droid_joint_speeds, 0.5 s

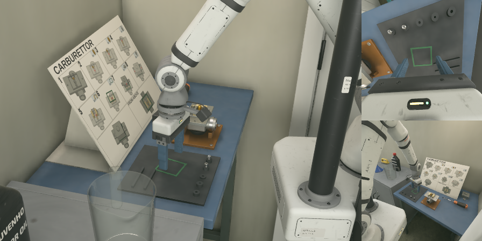R joints -86 31 116 0 33 20, 97 473 34, 0 0 -100, -91 40 0, 73. Torso joints 520. Base. Camera -892 428 699, 87 2 -49, 3 -100 2

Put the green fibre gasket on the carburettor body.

[0.00, 0.07, 0.00, 0.00, -0.07, 0.00, 0.33, 0.000, 0.000, 0.000, 0.000]
